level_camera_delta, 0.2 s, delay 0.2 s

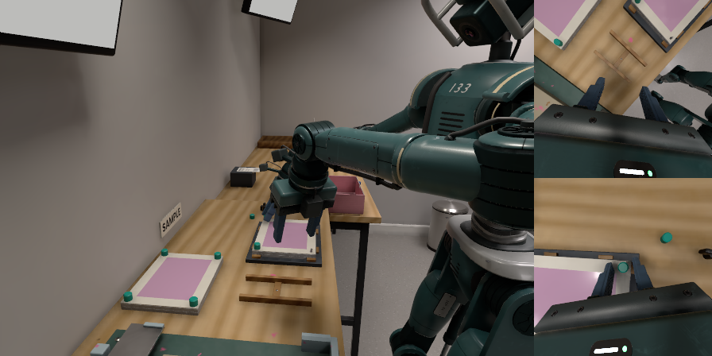R -2 436 1050, -48 88 -7, -14 0 99, 33. L 54 300 635, -12 94 32, 93 -1 36, 62. Base. Camera 482, 0 28 96, 100 0 0

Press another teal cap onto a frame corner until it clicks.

R501471500500500500500 L500500500 B500500500
